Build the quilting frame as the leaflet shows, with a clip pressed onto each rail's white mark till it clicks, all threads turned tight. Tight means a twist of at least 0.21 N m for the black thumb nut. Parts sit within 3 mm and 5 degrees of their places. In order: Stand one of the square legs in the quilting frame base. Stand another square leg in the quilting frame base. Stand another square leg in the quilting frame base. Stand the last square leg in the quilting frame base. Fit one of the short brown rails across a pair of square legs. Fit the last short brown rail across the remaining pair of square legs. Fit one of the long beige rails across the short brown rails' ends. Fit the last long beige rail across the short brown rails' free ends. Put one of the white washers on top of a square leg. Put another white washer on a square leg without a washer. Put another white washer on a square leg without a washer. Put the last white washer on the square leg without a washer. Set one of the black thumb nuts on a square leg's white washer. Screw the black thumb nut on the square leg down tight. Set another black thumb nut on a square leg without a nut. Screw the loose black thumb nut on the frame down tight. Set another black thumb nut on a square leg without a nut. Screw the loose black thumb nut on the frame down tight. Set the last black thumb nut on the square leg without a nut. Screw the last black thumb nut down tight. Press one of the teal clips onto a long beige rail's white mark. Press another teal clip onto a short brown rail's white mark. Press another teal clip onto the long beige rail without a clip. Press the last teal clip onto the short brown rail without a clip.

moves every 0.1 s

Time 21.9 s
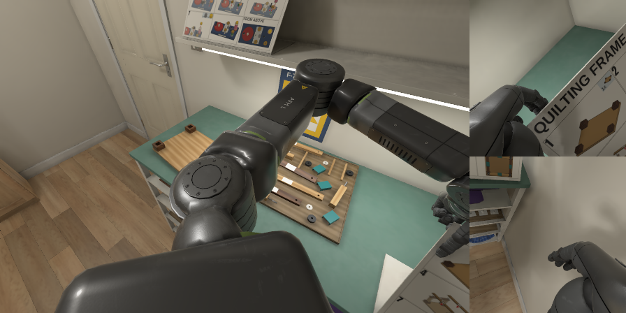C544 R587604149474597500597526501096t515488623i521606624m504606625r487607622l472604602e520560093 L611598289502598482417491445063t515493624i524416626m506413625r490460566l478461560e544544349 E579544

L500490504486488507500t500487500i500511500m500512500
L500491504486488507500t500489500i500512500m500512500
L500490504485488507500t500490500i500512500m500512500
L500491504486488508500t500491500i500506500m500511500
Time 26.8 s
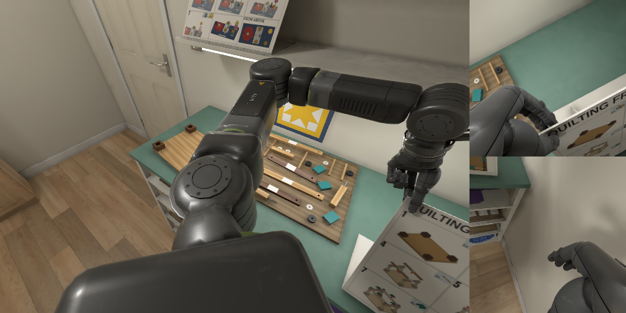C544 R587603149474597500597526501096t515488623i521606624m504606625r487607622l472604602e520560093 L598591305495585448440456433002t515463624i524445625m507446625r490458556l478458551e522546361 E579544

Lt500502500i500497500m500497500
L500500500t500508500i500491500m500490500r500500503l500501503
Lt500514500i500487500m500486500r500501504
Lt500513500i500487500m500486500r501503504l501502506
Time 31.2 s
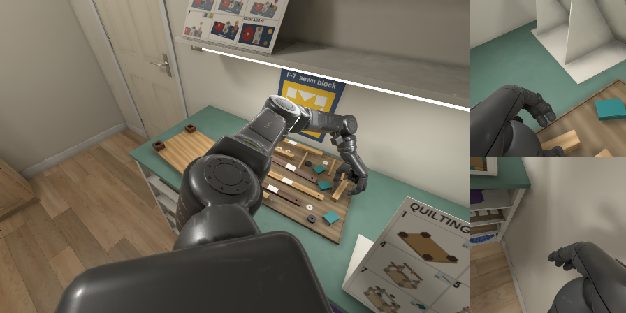C544 R587603149474597500597526501096t515488623i521606624m504606625r487607622l472604602e520560093 L599639352477594475428500569034t515478624i524429625m507428625r490460566l478460559e529568357 E579544

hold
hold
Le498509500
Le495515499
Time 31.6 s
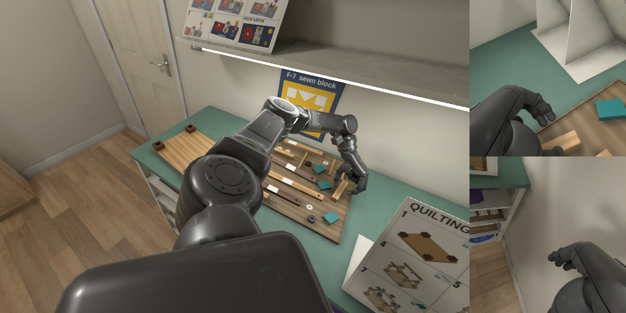C544 R587603149474597500597526501096t515488623i521606624m504606625r487607622l472604602e520560093 L599639352477594475428500569034t515478624i524429625m507428625r490460566l478460559e528569357 E579544

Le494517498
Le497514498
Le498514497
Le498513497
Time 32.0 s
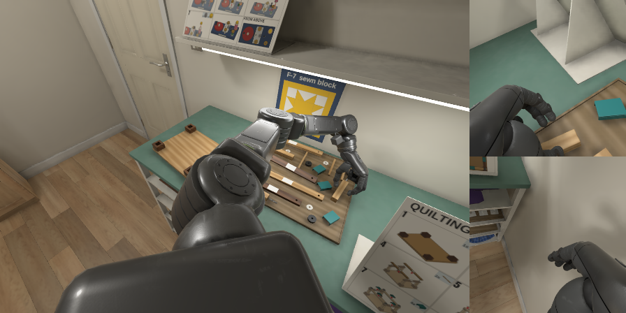C544 R587603149474597500597526501096t515488623i521606624m504606625r487607622l472604602e520560093 L599639352477594475428500569034t515478624i524429625m507428625r490460566l478460559e526575356 E579544

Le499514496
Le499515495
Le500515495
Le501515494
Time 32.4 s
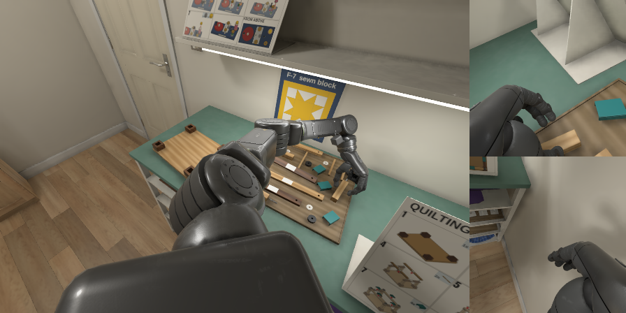C544 R587603149474597500597526501096t515488623i521606624m504606625r487607622l472604602e520560093 L599639352477594475428500569034t515478624i524429625m507428625r490460566l478460559e526581354 E579544

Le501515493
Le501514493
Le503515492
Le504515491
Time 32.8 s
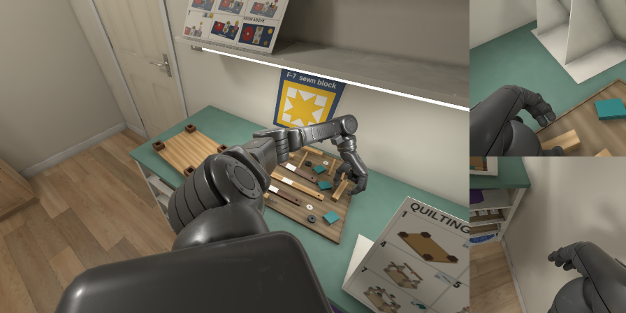C544 R587603149474597500597526501096t515488623i521606624m504606625r487607622l472604602e520560093 L599639352477594475428500569034t515478624i524429625m507428625r490460566l478460559e526587351 E579544

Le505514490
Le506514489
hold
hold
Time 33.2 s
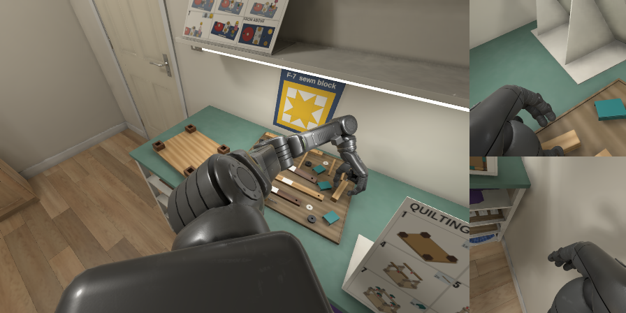C544 R587604149474597500597526501096t515488623i521606624m504606625r487607622l472604602e520560093 L599639352477594475428500569034t515478624i524429625m507428625r490460566l478460559e528592348 E579544

hold
L502491505
L503486509
L504494510
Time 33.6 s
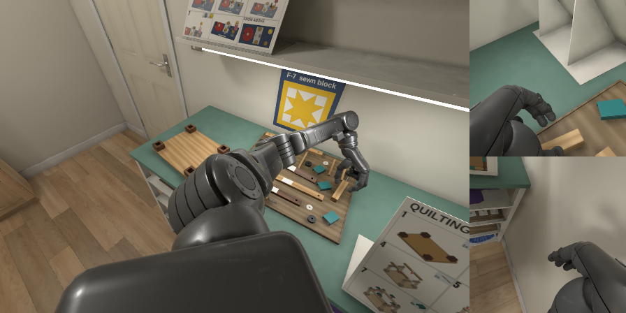C544 R587604149474597500597526501096t515488623i521606624m504606625r487607622l472604602e520560093 L600636355477594475428500569034t515478624i524429625m507428625r490460566l478460559e529590348 E579544

L503508508500501501500
L502510504
L501504502
hold
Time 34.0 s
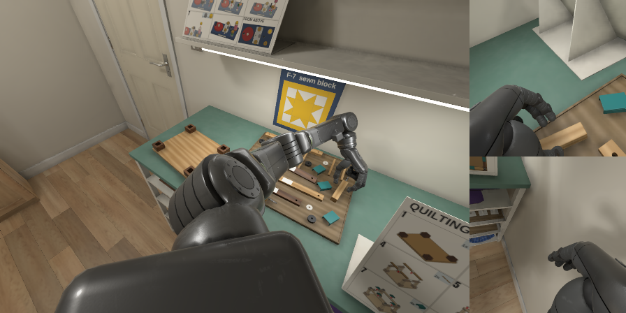C544 R587604149474597500597526501096t515488623i521606624m504606625r487607622l472604602e520560093 L600639356476594475428500570034t515478624i524429625m507428625r490460566l478460559e533589347 E579544

hold
hold
L502503498500500499500
L504506497500499499500
L503508497
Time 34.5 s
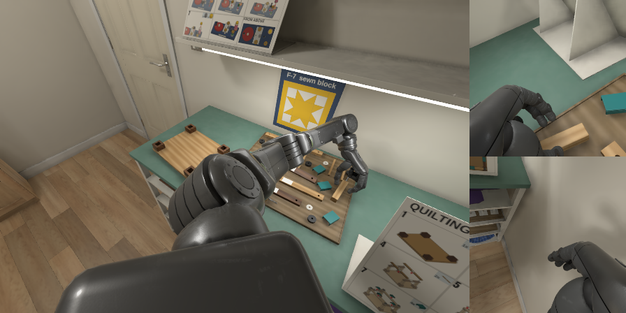C544 R587604149474597500597526501096t515488623i521606624m504606625r487607622l472604602e520560093 L601641356477594475428500569034t515478624i524429625m507428625r490460566l478460559e534589346 E579544

L502508498
L501511499
L501513499
L501509499
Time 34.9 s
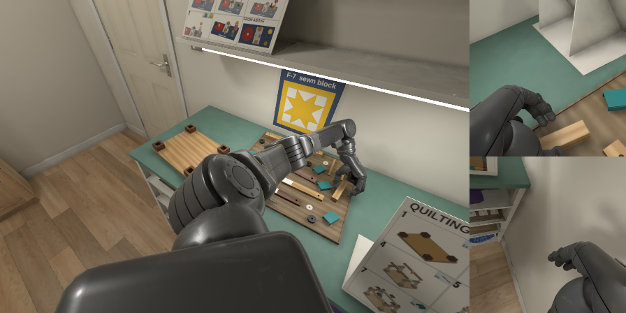C544 R587604149474597500597526501096t515488623i521606624m504606625r487607622l472604602e520560093 L602646355477594475428500569034t515478624i524429625m507428625r490460566l478460559e535590345 E579544

L501503499
L501501499
L500503499
L500504500
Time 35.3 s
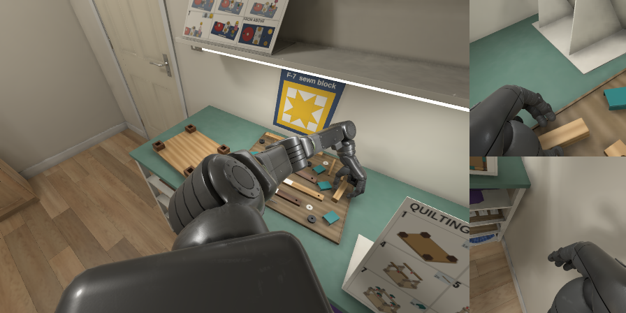C544 R587604149474597500597526501096t515488623i521606624m504606625r487607622l472604602e520560093 L602647355477594475428500569034t515478624i524429625m507428625r490460566l478460559e536590344 E579544

L500504500
hold
hold
hold
Lt500495500i499505500m500505500
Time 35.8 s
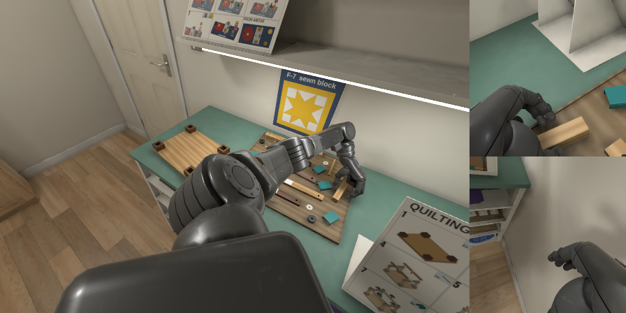C544 R587604149474597500597526501096t515488623i521606624m504606625r487607622l472604602e520560093 L602648355477594475428500569034t515478624i524429625m507429625r490460566l478460559e536590344 E579544

hold
Li500505500m500505500
Lt500496500i500505500m500505500
Lt500496500i500505500m500505500
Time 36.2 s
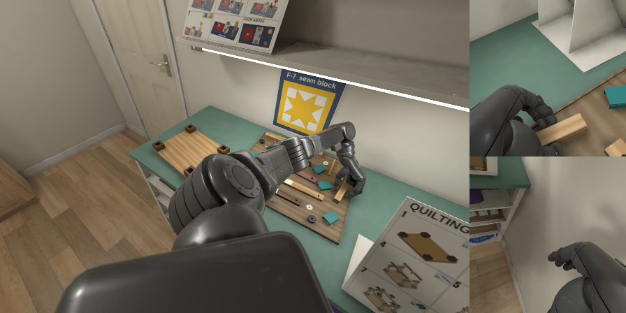C544 R587604149474597500597526501096t515488623i521606624m504606625r487607622l472604602e520560093 L602648355477594475428500569024t515473624i524435626m507434625r490460566l478460559e536590344 E579544

Lt500496500i500505500m500505500
Lt500501500i500506500m500505500
Lt500496499i500502499m499502499r500500499
Lt501489497i499504498m499504498r500500497l501500498
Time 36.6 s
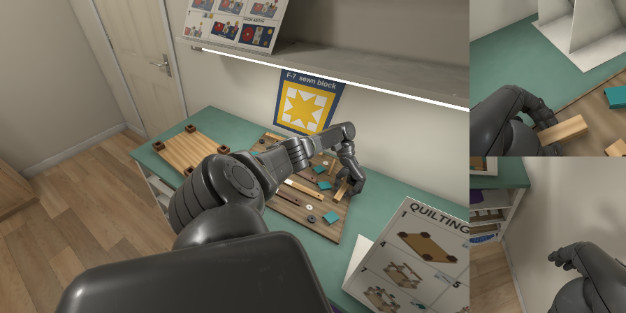C544 R587604149474597500597526501096t515488623i521606624m504606625r487607622l472604602e520560093 L602647355477594475428500569019t515473625i524439626m507439626r490460566l478460559e536590344 E579544

Lt502482495i499505498m499505497
L500495500i499506498m500506497r500500497l501500497
L500488500i499508498m500507497r500500497
L497479502501499499500t501485496m500508497r500500497l500500498
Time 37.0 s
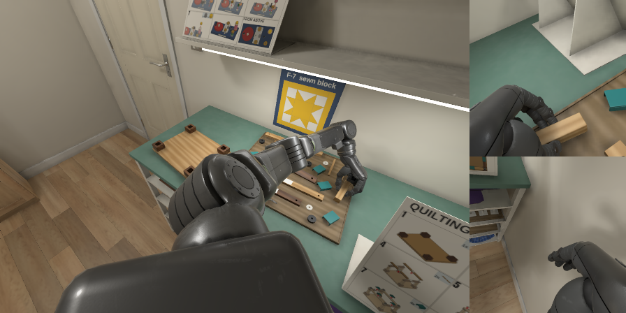C544 R587604149474597500597526501096t515488623i521606624m504606625r487607622l472604602e520560093 L602645355477594475428500569017t515470624i524438626m506438625r490460562l479460556e536590344 E579544

L492473505502498498500r500500497l500500498
L481472511503496497500r500500497l500499498
L467473519505493496500
L455477526507491495500r500499497l500499498
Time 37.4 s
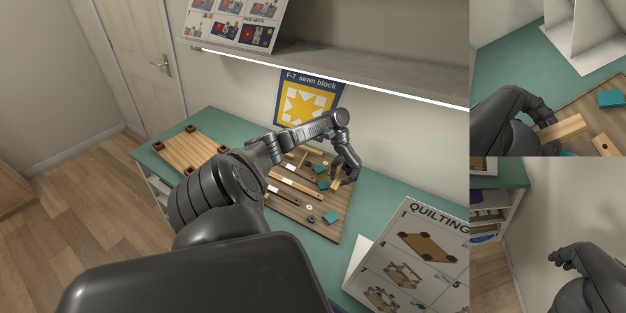C544 R587604149474597500597526501096t515488623i521606624m504606625r487607622l472604602e520560093 L595636359482596479424500565017t515470624i524438626m507438625r490460559l479460554e521592351 E579544

L449481527508490494500
L450486524507490494500
L452488522508490494500r500499499l500499498e435494507
L455490520508490495500e446508494
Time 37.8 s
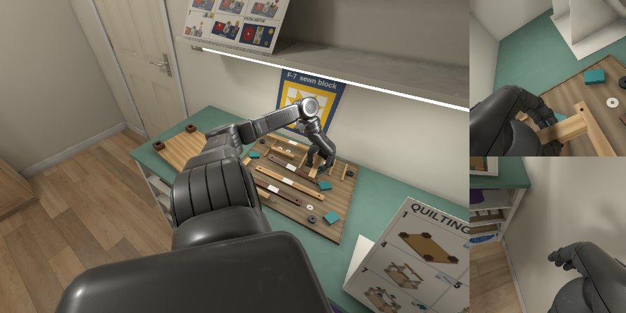C544 R587603149474597500597526501096t515488623i521606624m504606625r487607622l472604602e521560093 L574628371494599490414501552017t515470624i524438626m507438625r490459557l478458551e493588358 E579544

L454493520509489495500e449516486
L452493521510488496500r499499499e451515482
L449495521511488496500
L447495522512487496500
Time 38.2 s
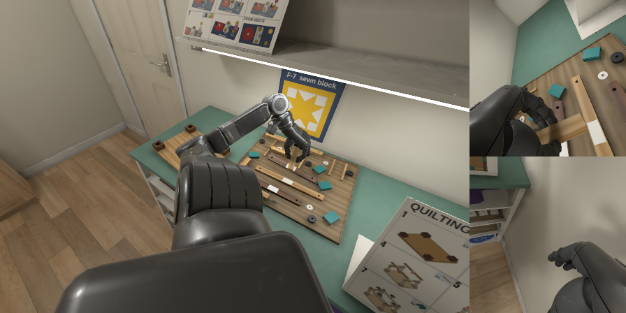C544 R587603149474597500597526501096t515488623i521606624m504606625r487607622l472604602e520560093 L555626380503600504407501537017t515470624i524438626m507438625r490458556l478458551e473595351 E579544

L446497521513486497500
L447497520513486498500
L447497519514486498500
L448498519514485498500
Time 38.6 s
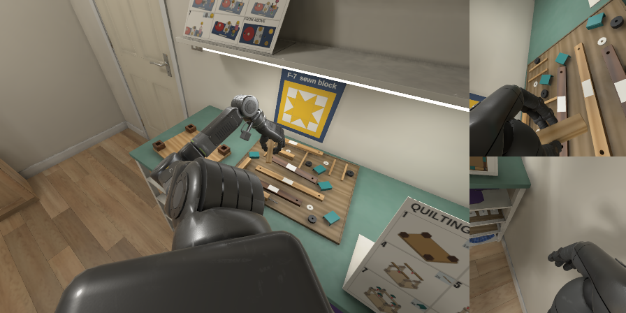C544 R587603149474597500597526501096t515488623i521606624m504606625r487607622l472604602e521560093 L533623390505597524402501518017t515470624i524438626m507438625r490458556l478458551e457601339 E579544

L448499518514485499500
L450500517514486500500
L449500516514486501500
L450499515514486501500
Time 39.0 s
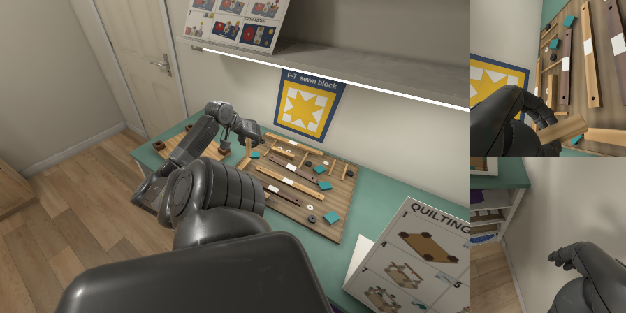C544 R587603149474597500597526501096t515488623i521606624m504606625r487607622l472604602e521560093 L513623397500590543400500498017t515470624i524438626m507438625r490458556l478458551e448606325 E579544

L449499515514485501500
L450500515514485502500
L449501515514485503500
L450500515514486504500
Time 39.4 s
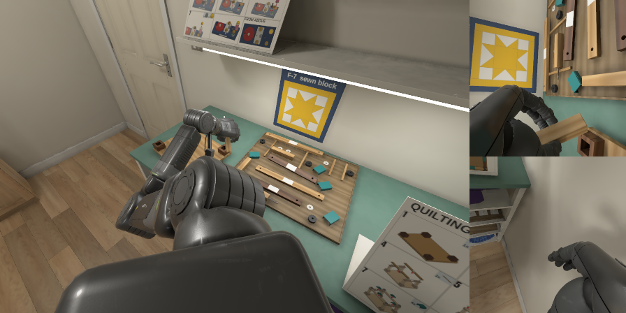C544 R588603149474597500597526501096t515488623i521606624m504606625r487607622l472604602e521560093 L494622404489582557402501480017t515470624i524438626m507438625r490458556l478458551e442610311 E579544

L449500514514486505500
L448500514514486505500
L446501514513486505500e501509477
L446502514513486506500e501507481
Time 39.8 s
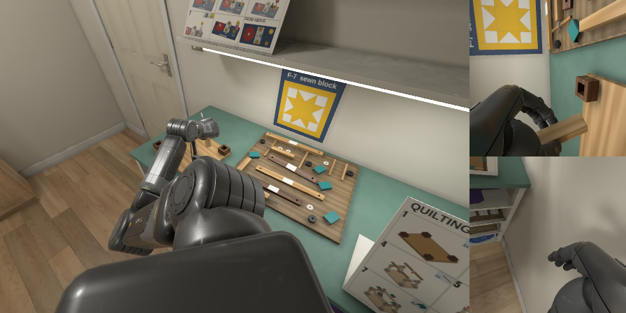C544 R588603149474597500597526501096t515488623i521606624m504606625r487607622l472604602e521560093 L469622411470567568409501459017t515470624i524438626m507438625r490458556l478458551e441612302 E579544

L446503514512486507500e498503484
L447502513512487507500
L447502512511487507500
L446503512510488507500
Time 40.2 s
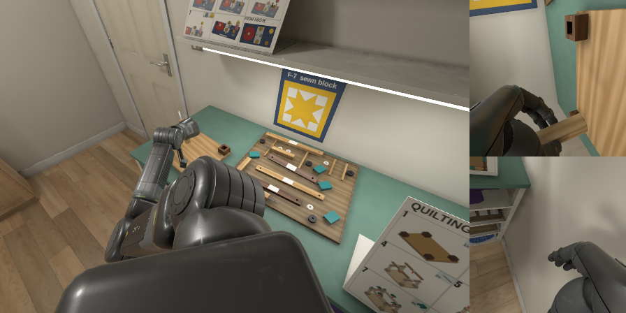C544 R588603149475597500597525501096t515488623i521606624m504606625r487607622l472604602e522560093 L446623416452552570418500443017t515470624i524438626m507438625r490458556l478458551e441613296 E579544

L447503512509489507500
L446504511509489507500
L447505509508490507500i498509497r500499500e501500502
L450507508507491506500
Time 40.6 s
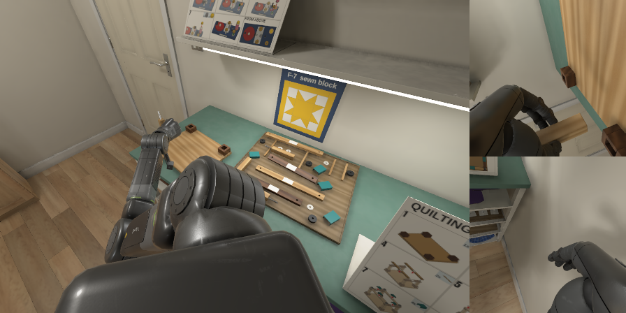C544 R588603149475597500597525501096t515488623i521606624m504606625r487607622l472604602e522560093 L423624420437539568427500432017t515470624i524438626m507438625r490457556l478458551e441613296 E579544

L460509507505493505500
L473509505503495504500
L487506502
L496502500501499501500
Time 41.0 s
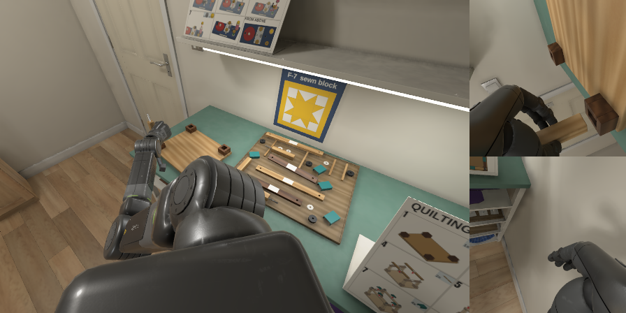C544 R588603149474597500597526501096t515488623i521606624m504606625r487607622l472604602e522560093 L412627422432534565431500428017t515471624i523438625m507438625r490457556l478458551e440612298 E579544

hold
L502499500
hold
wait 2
L502499501
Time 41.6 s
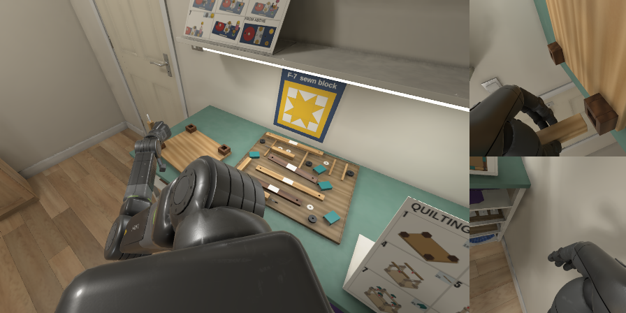C544 R588603149474597500597526501096t515488623i521606624m504606625r487607622l472604602e522560093 L412627422432533565431500428017t515471624i523438625m507438625r490457556l478458551e440612298 E579544

hold
hold
L502499500
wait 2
L501504500499500500500
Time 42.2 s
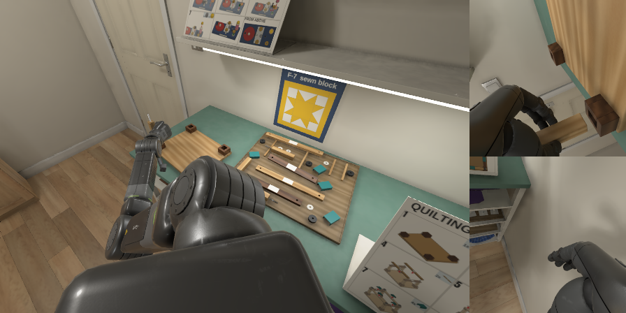C544 R588603149474597500597526501096t515488623i521606624m504606625r487607622l472604602e522560093 L413627422432533565431500428017t515471624i523438625m507438625r490457556l478458551e440612298 E579544

L501509500
L501510500499500500500
L501507500
L501505500
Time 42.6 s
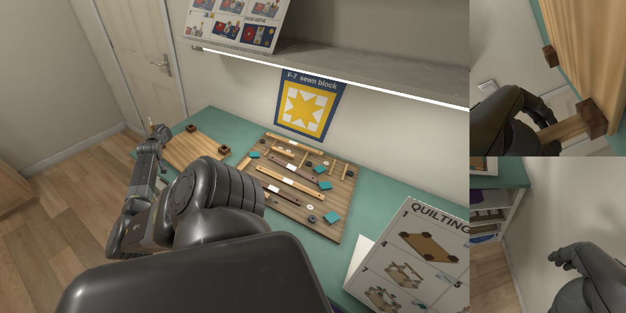C544 R588603149474597500597525501096t515488623i521606624m504606625r487607622l472604602e522560093 L413631422432534565431500428017t515471624i523438625m507438625r490457556l478458551e441612298 E579544

L501503500
L502501500
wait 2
L501499500
hold
L501503500
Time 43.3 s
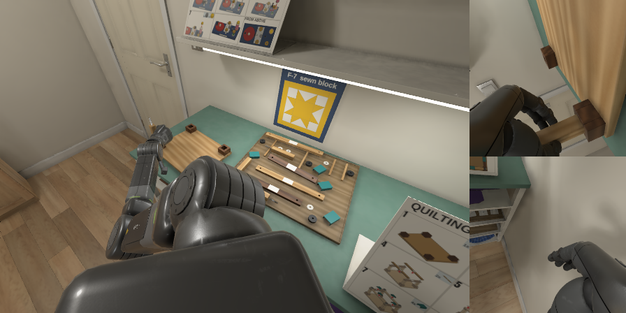C544 R588603149474597500597526501096t515488623i521606624m504606625r487607622l472604602e522560093 L413632422432534565431500428017t515471624i523438625m507438625r490457556l478458551e441613298 E579544

L501509500
L501513500
L501513500500501499500
L501509500
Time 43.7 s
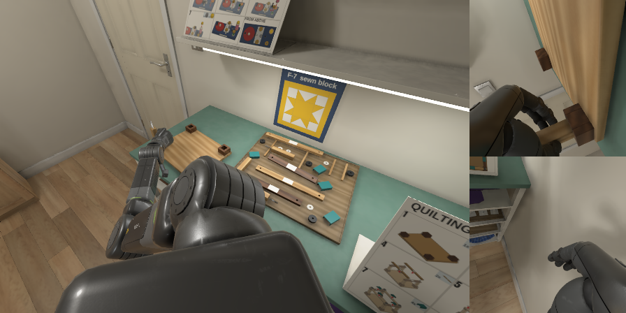C544 R588603149474597500597526501096t515488623i521606624m504606625r487607622l472604602e522560093 L413636422432534565431500428017t515471624i523438625m507438625r490457556l478458551e440612298 E579544

hold
L501501500499500500500
hold
hold
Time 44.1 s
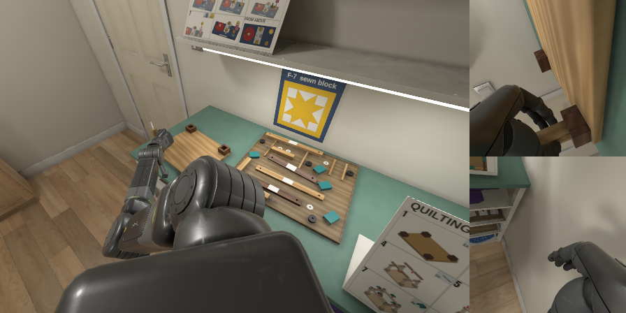C544 R588603149474597500597526501096t515488623i521606624m504606625r487607622l472604602e522560093 L413637422433535565430500428017t514471624i523439625m506438625r490457556l478458551e440612298 E579544

Lt502488497i499506498m500505498
Lt501496499i500502499m500502499
Lt500501500i500499500m500499500
Lt500501500i500499500m500499500
L501501500t500502500i500498500m500498500
Lt500502500i500498500m500498500
Lt500506500i500493500m500493500r500501501l500501501
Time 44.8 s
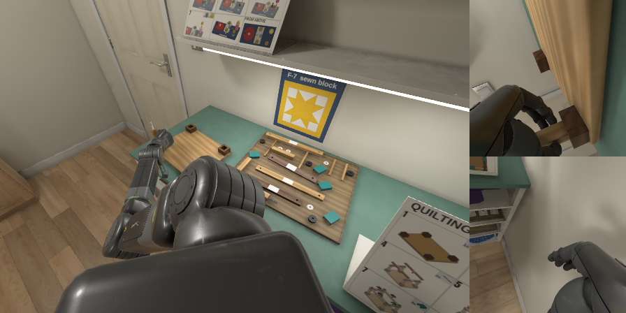C544 R588603149474597500597526501096t515488623i521606624m504606625r487607622l472604602e522560093 L413638422433535565430500428022t514473624i523436625m507436625r490457556l478458551e440612298 E579544

Lt501506500i500492500m500492500r500500503
Lt501504500r500501504l501502505
Lr500502507l501501504
L501497500l501501506
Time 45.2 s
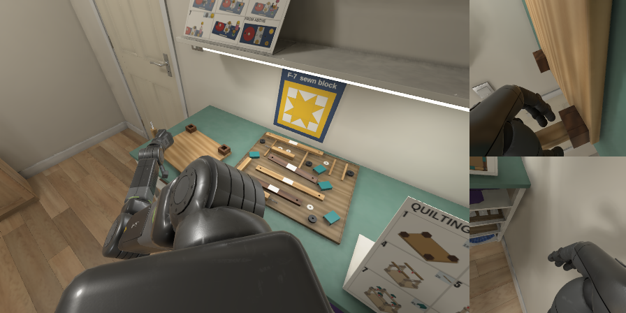C544 R588603149474597500597526501096t515488623i521606624m504606625r487607622l472604602e522560093 L413638422433535565430500428035t515478624i523428625m507428625r490459561l478460555e440612298 E579544

L501490500r500501504
L501481500r500500502l500501504
L501476500r500500502l500500502e500500500
L501475500l500500501
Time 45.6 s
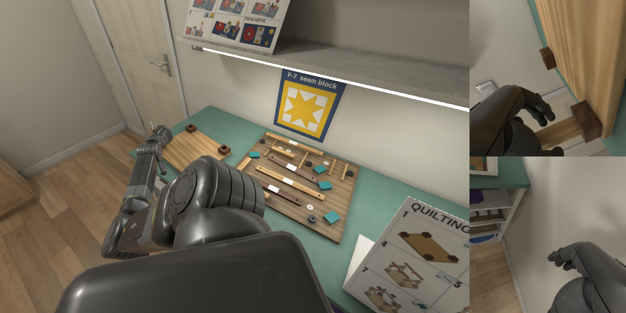C544 R588603149475597500597525501096t515488623i521606624m504606625r487607622l472604602e522560093 L413632422433535565430500428036t515479624i523428625m507428625r490460565l478461559e439611298 E579544

L501476500
L501475500
L501473501
L503470501
